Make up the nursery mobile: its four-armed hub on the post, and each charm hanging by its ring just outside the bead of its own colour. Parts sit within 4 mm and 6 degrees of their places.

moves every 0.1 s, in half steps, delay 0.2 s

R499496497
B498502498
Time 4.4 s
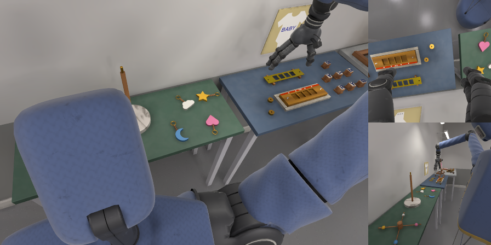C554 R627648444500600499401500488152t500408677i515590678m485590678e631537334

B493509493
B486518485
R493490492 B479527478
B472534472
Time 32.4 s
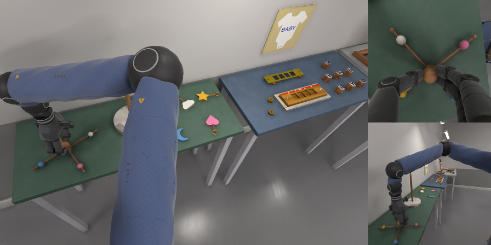C554 R390705368500600500498500400025t500475677i515522678m485524679e489582343

R498474499t500507498i500496499e500476500
R498458499e502464501
R499450497e503458499
R499448497e503456499
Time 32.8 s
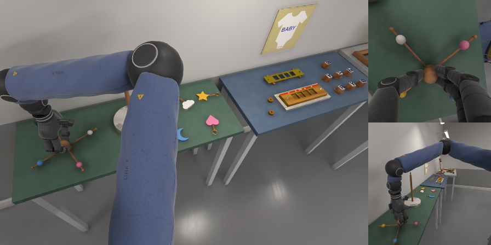C554 R390701369500600500498500400023t500476676i515521677m485523678e489579343

R498452499e502460501
R498454499e502460501
R498458499e502462501
R499460497e502464501
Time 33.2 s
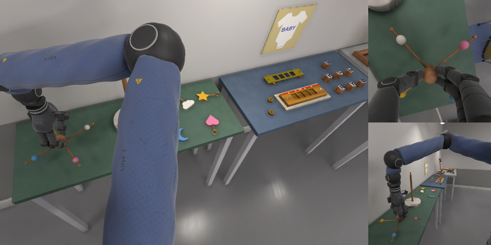C554 R390690369500600500498500400023t500476676i515521677m485523678e489569343

R499460497e502464501
R498464499e501468503
R498474499e500474504
hold
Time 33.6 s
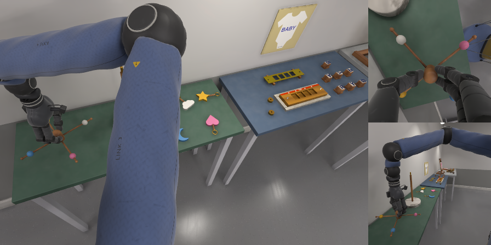C554 R390682368500600500498500400023t500476676i515521677m485523678e489560343

hold
hold
hold
hold
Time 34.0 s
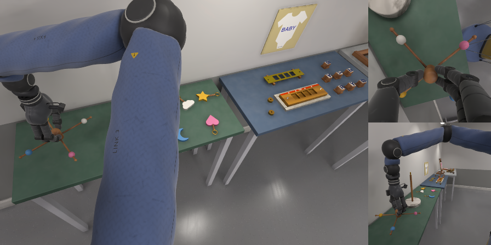C554 R390680369500600500498500400023t500476676i515521677m485523678e489556343

R504484502500506500500
R511470505500514500500
R524446514500526500500e526472488
R536424522500538500500e529436474
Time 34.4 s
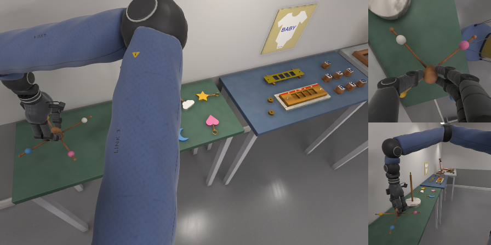C554 R390678369500600500495500400023t500476676i515521677m485523678e489556343

R546404529500548500500t500508498m500492498e537426467
R555394534500554500500t500509497i500496499m500491497e546444470
R561394539500558500500t500510497i500495499m500490497e551460474
R563396540500558500500t500511497i500494499e544456470
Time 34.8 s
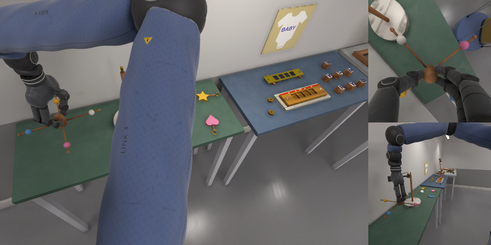C554 R399661375500600500465500406023t500476676i515521677m485523678e496544338

R564402541501558498500t500511496e525424454
R564406543501558498500m500489497e508406444
R565408544500562500500e504410442
R571412546500566500500e512438454
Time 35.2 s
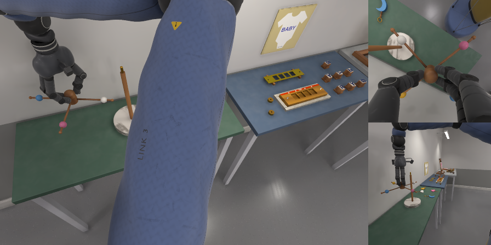C554 R414640384500600501428501431022t500477676i515521678m485524678e506531330

R579418553501570498500e511452461
R583428557500574500500e511464470
R585440558500578500500e508470475
R586452556500582500500e510488489
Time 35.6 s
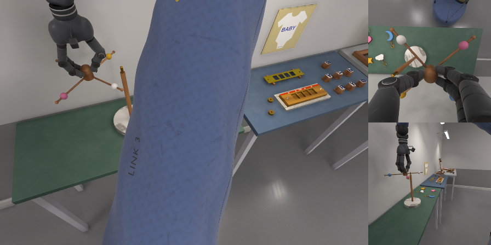C554 R431621395500600501403501476022t500477676i515521678m485524678e509515318

R577470552501578498500e508500497
R569490546501570498500e504506502
R547504530501550498500e504510506
R525510517503530499500e506514510
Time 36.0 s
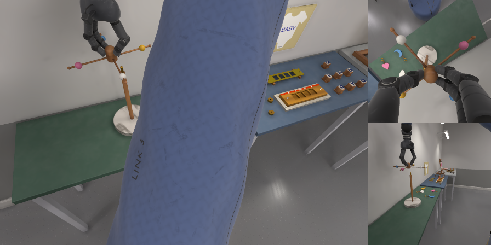C554 R449613407500600501406500535022t500477676i515521678m485524678e512511314

R508508506503514499500e504514509
R500500500t500506498i500496498m500491497e500510509
Re496506507
Rt500507498i500496499
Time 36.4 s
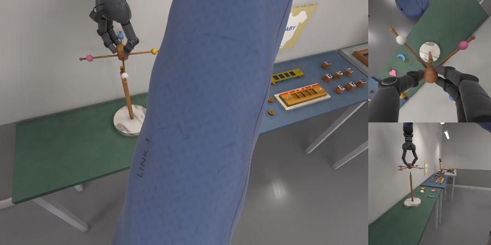C554 R455615411501600501415500553022t500477676i515521678m485524678e513513315

hold
hold
R495500493
R491502487500498500500
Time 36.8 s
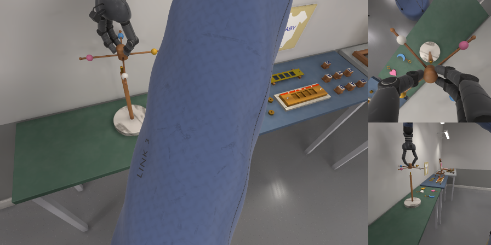C554 R455615411501600502415500553023t500476676i515521678m485523678e514513315

R489506481499496502500
R487510480
R490518484501498503500
R494524490
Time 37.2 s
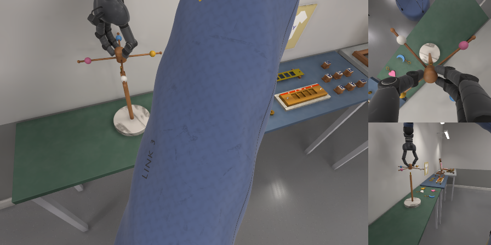C554 R454616408500600501414499551023t500476676i515521678m485523678e515513315

R497522496
R496522498
R495520497
R496518498
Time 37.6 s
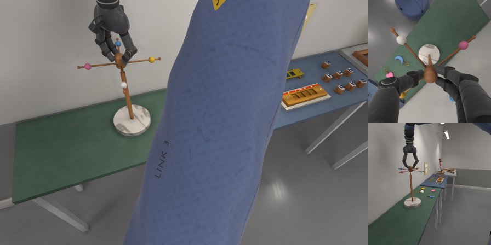C554 R453621407499600502414498551023t500476676i515521678m485523678e519516316

R498520499t500508497m500492498
R498526499t500510497i500496499e498514513
R497528501t500512496i500494498m500491498e496514512
R496518498m500490497
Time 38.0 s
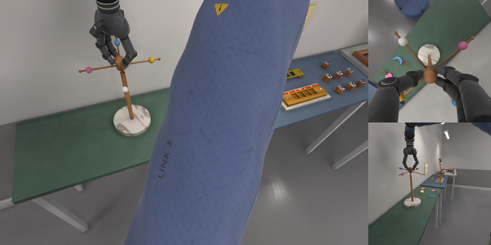C554 R453625407499600502414498551023t500476676i515521678m485523678e520518317

R497510496t500509497i500494498m500491497
R496502494t500510497m500490497
R496500496i500493498
hold
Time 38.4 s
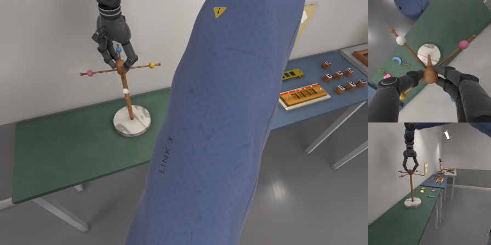C554 R453629407499600502414498551023t500477676i515521678m485523678e520519318

Rt500511496
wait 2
Rt500505498i500496499m500495498
Rt500499500i500499500m500499500
Rt500498500i500502500m500501500
Rt500498500i500503500m500503500
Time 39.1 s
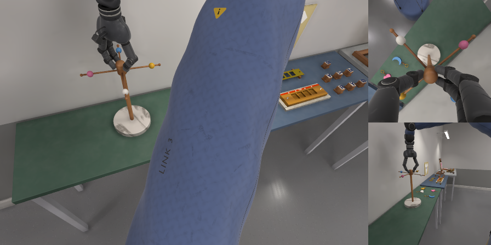C554 R453629407499600502414498551024t500476676i515521678m485524678e520520318

Rt500497500i500504500m500504500
R499498497t500492500i500509500m500508500
Rt500485500i500516500m500515499
Rt500479500i500522500m500520499
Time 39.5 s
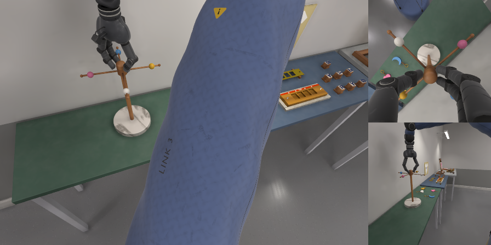C554 R453629407499600502414498551031t500473676i515525678m485527678e520520318

Rm500515500
Rt500491500
hold
hold
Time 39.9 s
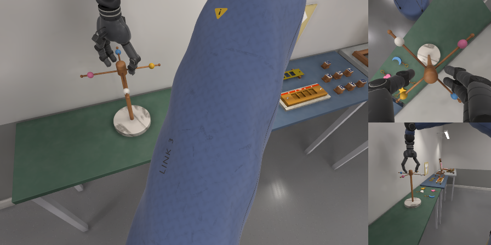C554 R453629407499600502414498551071t500452676i515546678m485546678e520520318

hold
hold
R496492498
R496484498
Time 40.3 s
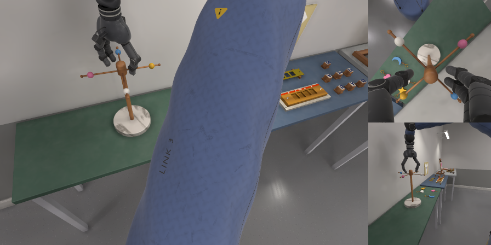C554 R453629407499600502414498551074t500451676i515548678m485547678e520520318

R503468499500504500500
R510452503500510500500
R531446513
R559450529e496484489
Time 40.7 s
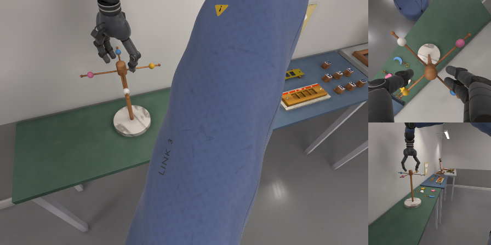C554 R454625407499600502415498553074t500451676i515548678m485547678e520518317

R582468541498490499500e499490493
R594492549500474500500e502502501
R598516551501462498500
R598528551502454496500
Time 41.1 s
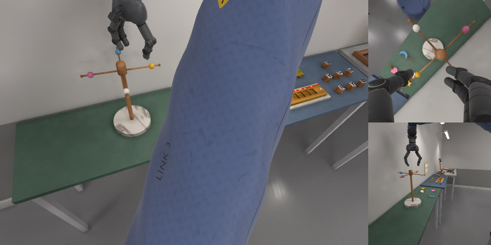C554 R468616414498600501413498550074t500451676i515548678m485547678e520514314

R594536549502448496500e510536525
R591544546502446496500e518548531
R588554544502442496500e521558535
R583558544504440497500e517562538
